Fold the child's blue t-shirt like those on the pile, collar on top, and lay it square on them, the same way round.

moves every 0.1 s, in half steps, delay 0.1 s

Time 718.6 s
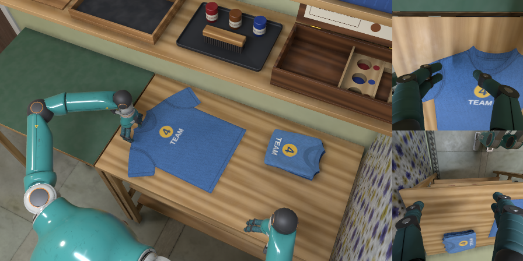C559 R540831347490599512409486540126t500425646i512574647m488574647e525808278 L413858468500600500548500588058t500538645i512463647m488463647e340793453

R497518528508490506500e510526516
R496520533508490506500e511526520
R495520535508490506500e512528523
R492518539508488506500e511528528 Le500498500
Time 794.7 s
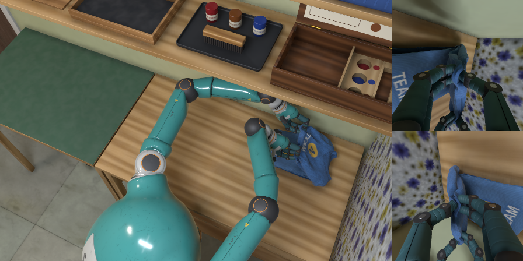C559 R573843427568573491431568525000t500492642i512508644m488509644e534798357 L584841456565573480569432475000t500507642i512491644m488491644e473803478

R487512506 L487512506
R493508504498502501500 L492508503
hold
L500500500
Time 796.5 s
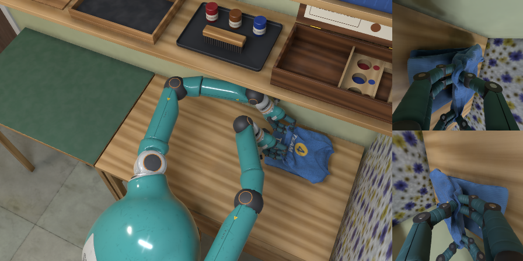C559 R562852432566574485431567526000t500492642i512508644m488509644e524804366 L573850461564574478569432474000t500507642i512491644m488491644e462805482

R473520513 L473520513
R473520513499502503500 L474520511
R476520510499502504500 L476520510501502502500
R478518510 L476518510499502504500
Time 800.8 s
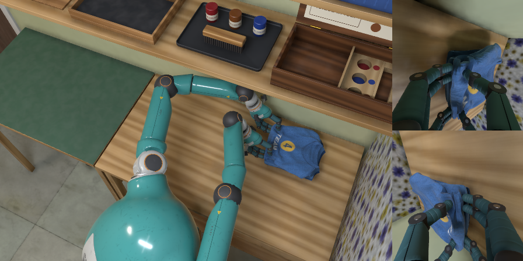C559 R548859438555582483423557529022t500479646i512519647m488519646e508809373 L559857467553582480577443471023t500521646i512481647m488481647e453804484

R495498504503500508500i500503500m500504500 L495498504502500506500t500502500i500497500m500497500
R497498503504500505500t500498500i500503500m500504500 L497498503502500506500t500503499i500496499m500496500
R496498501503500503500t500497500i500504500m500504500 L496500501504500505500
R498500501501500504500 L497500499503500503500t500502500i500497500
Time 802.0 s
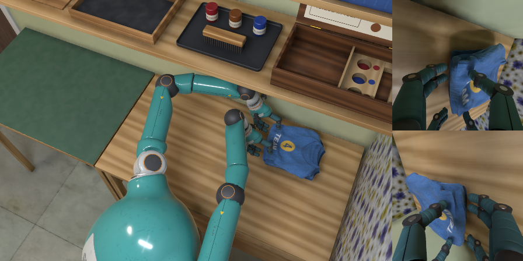C559 R546857438550585485420552530039t500471646i512528647m488528647e510807372 L557855467549586482580448470040t500529645i512472647m488472647e454803484

R497476497t500494500i500506500m500506500 L499482503t500505500i500495500m500495500
R497476497t500497500i500503500m500503500 L498482501
R499476496501500502500t500494500i500507500m500507500 L500480500t500506500i500494500m500494500
R501476496501500504500t500497500i500503500m500503500 L500478500t500504500i500496500m500496500
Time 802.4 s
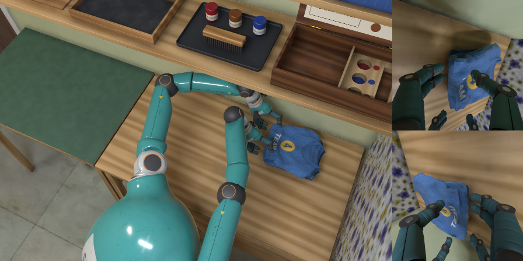C559 R545850438549586486420551530050t500465646i512533647m488533647e511803372 L557850468549585482580448470051t500535645i512467647m488466647e454802484

R504476492500500506500t500493500i500507500m500507500 L500478500501500502500t500507500i500493500m500493500
R504476492501500508500t500497500i500503500m500503500 L502478499501500504500t500503500i500496500m500496500e505486496
R505476490503502508500t500493500i500508500m500508500 L503478497501500504500t500507500i500493500m500493500
R508476487502502506500t500497500i500504500m500504500 L503478497501500504500t500503500i500496500m500496500
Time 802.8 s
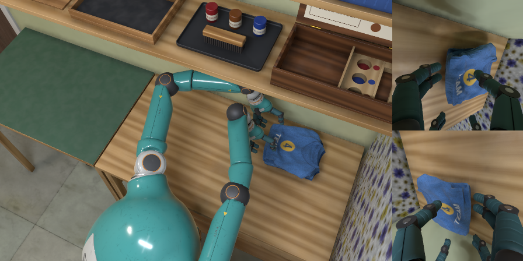C559 R546846436545588486417547531060t500461646i512538647m488538647e513801370 L557846467547586483581450470062t500540645i512461647m488461647e454800483

R510476486503500508500t500493500i500508500m500508500 L505478496502500506500t500507500i500493500m500493500
R511478484503500508500t500496500i500504500m500504500 L509476495502500506500t500503500i500496500m500497500
R515478480501500508500t500492500i500507500m500507500 L511478494501500504500t500507500i500493500m500493500
R516480480501500508500t500496500i500504500m500504500 L511478494501500504500t500504500i500496500m500496500
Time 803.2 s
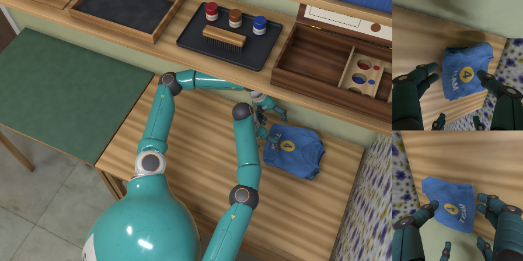C559 R548841433541591488415542532073t500455646i512545647m488545647e520797367 L558841466544588484583453469073t500546645i512455647m488456647e458798482

R518480477503500508500t500493500i500507500m500507500 L513480494502500506500t500507500i500493500m500493500
R521480476503502508500t500496500i500504500m500504500 L514478491502500506500t500503500i500497500m500497500
R523482475501502508500t500493500i500507500m500507500 L516480490501500504500t500507500i500493500m500493500
R523484473501500508500t500497499i500503499m500503499 L516482490501500504500t500503500i500497500m500497500
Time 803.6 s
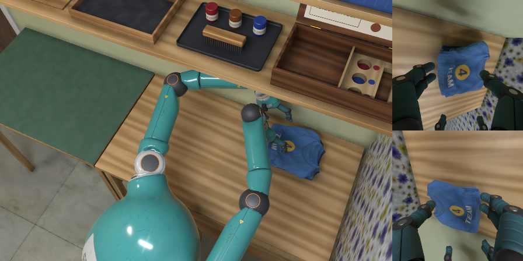C559 R553836427534593489413536533087t500447646i512551647m488551647e529794360 L561836465541590485584457468086t500552646i512449647m488449647e464797480

R523486473503500508500t500493499i500507499m500507499e534484470 L516484490501500504500t500507500i500493500m500493500
R525488473503500508500t500497500i500503500m500503500e531482473 L518482490501500504500t500502500i500498500m500498500
R525490473500500506500t500493500i500507500m500507500e526486470 L517484488501500504500t500507500i500493500m500492500
R523492475500500506500t500499500i500501500m500502500e521488476 L516488490501500504500t500502500i500498500m500497500
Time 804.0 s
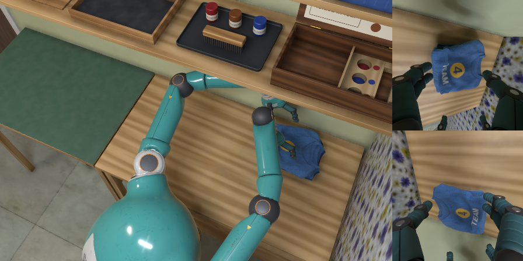C559 R557833422530595490411531533097t500442645i512557647m488557646e534791355 L564832463538591485586459468096t500557646i512444647m488444647e469796479

R524492477502500506500t500493500i500507500m500507500e522490478 L516488490503500503500t500508500i500492500m500492500
R522492478502500506500t500498500i500502500m500502500 L514488491t500503500i500497500m500498500
R520496477t500492500i500509500m500508500 L514488491501500502500t500508500i500492500m500492500
R517496482501500504500 L510492492
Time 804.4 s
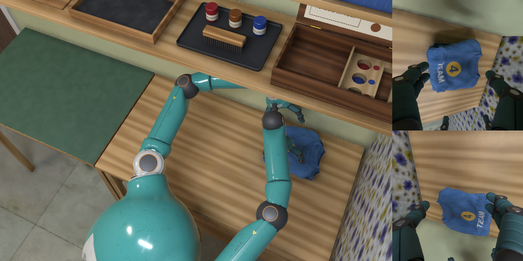C559 R563832416526596491410527533109t500436646i512562647m488562647e541789348 L568829460536592486586462468109t500564646i512437647m488437647e475794475

R509498490e507490489 L505496496501500502500
Re501492496
hold
hold
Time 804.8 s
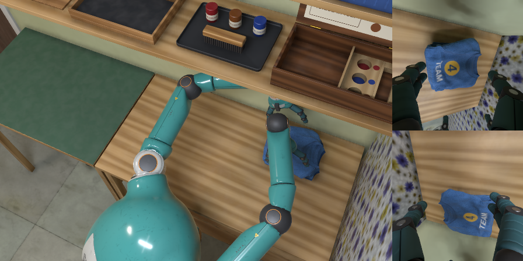C559 R564831415524597492409526534118t500432645i512568647m488567646e542788347 L568829460535593487587463467119t500568646i512433647m488432647e476794475

R503500497499496496500t500501500i500498500m500499500
R506500492498490494500t500502500i500497500m500498500
R508500491497484492500t500506501i500497501m500496501
R509502490499482492500t500503500i500498500m500497500
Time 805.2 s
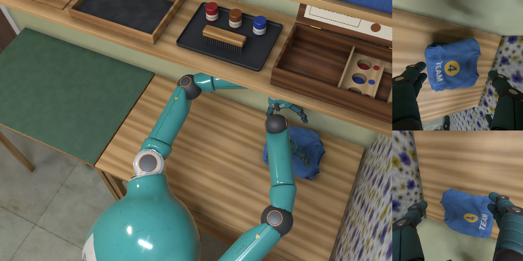C559 R565831414529595492408530527114t500434646i512565647m488565647e543788345 L568829460535593487587462467119t500568646i512433647m488432647e476794475

R509504490499482490500t500505501i500497501m500496501
R511504490499480490500t500511502i500490502m500490502
R511504490499478490500t500500501i500499500m500499500
R511506490498476488500t500508501i500494501m500493501
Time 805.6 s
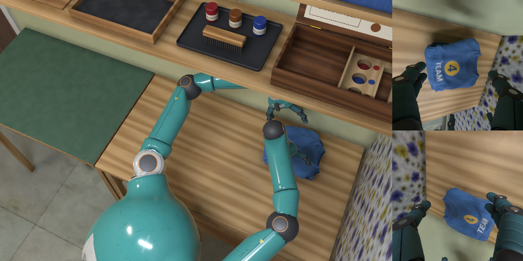C559 R568832412537593497408537512100t500442647i512559648m488559648e547787340 L568829460535593487587462467119t500568646i512433647m488432647e476794475

R511508490498476488500t500496498i500502498m500503498
R512510492498476488500t500502500i500499500m500498500
R513512494497474486500t500512500i500491500m500490500
R513512494497472486500t500500499i500501499m500500499
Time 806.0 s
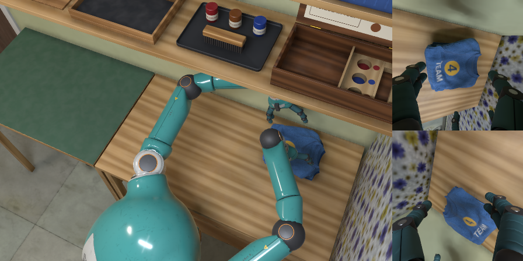C559 R570834410545589502411545496100t500441647i512560648m488559647e550787335 L568829460535593487587462467119t500568646i512433647m488432647e476794475

R513512494497474486500t500503500i500498500m500498500
R515514493497474486500t500493498i500504498m500504499
R515516493497472486500t500496499i500501499m500503500
R513516494499472485500t500498499i500499499m500501499
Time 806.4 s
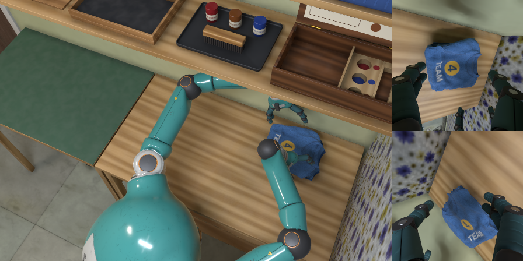C559 R574837409554583512420555475097t500443646i512558647m488556647e554789328 L568829460535593487587462467119t500568646i512433647m488432647e476794475

R511516496500472487500i500499500
R511518496498474488500t500501500i500498500m500498500
R513520496497474486500t500501500
R514520497498476488500i500499500
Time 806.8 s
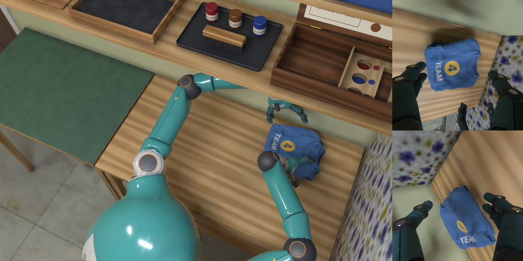C559 R576841408559578523434563459096t500443646i512556647m488556647e557791321 L568829460535593487587462467119t500568646i512433647m488432647e476794475

R513522500500486494500t500505501i500496501m500496501
R511526503499496498500t500502500i500497500m500498500
R511528507t500505500i500495500m500496500
R510530509t500513500i500489500m500490500
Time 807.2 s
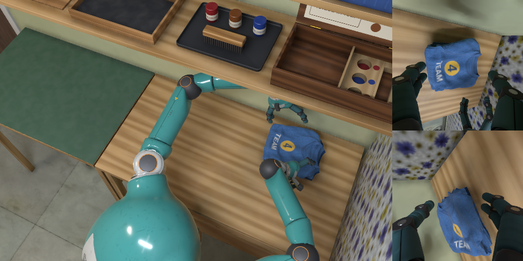C559 R579847408559576527438564454089t500446646i512553647m488553647e559794320 L568829460535593487587463467119t500568646i512433647m488432647e476794475

R510534509t500501500i500498500m500499500
R510534509t500509500i500492500m500492500
R510528509t500495500i500503500m500503500
R507524508
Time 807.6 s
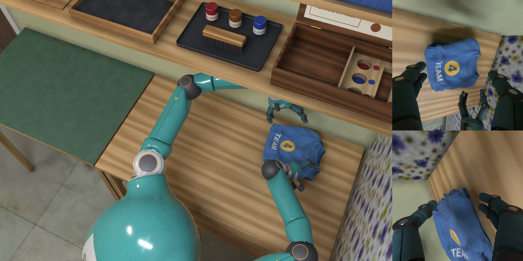C559 R581853410559576526438564455076t500453646i512546647m488547647e559798322 L568829460535593487587463467119t500568646i512433647m488432647e476794475

R504514505
Rt500498499
hold
hold
R503502503500498500500
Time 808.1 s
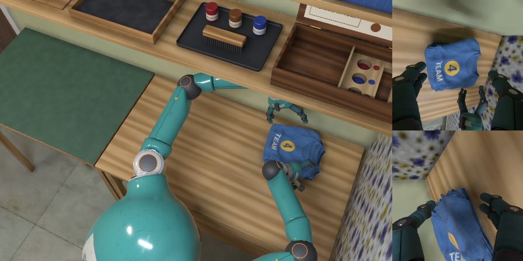C559 R582855411559576527438564455084t500449645i512550647m488550647e559800323 L568829460535593487587462467119t500568646i512433647m488432647e476794475

R504504507500496500500
R507504508500496500500
R508504512500496500500
R509504514500494500500
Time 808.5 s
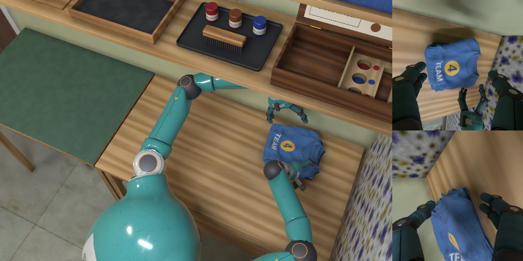C559 R583856413559576528439564453084t500449645i512550647m488550647e559800323 L568829460535593487587463467119t500568646i512433647m488432647e476794475

R509502514500494500500
R507500515500494500500
R508498516500492500500e497492503
R508496518500490500500e497492503
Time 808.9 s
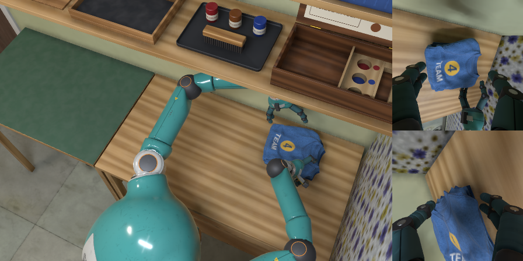C559 R584857416557576531442564450084t500449645i512550647m488550647e558801325 L568829460535593487587463467119t500568646i512433647m488432647e476794475

R508494518500490500500e499502503
R506494519500490500500e498504507
R508496518500492500500
R508496518
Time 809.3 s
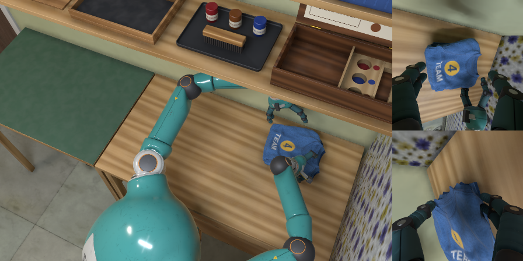C559 R587855421555576535446564445084t500449645i512550647m488551647e558801326 L568829460535593487587462467119t500568646i512433647m488432647e476794475

R506500519
R508498518m500499499
R508498516
R507498515
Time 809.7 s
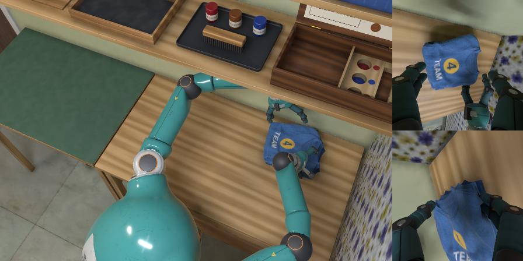C559 R588855424554576535446564445084t500449645i512550647m488551647e557801329 L568829460535593487587463467119t500568646i512433647m488432647e476794475

R507500515
R506500513
R505500509m500500501
R504500505
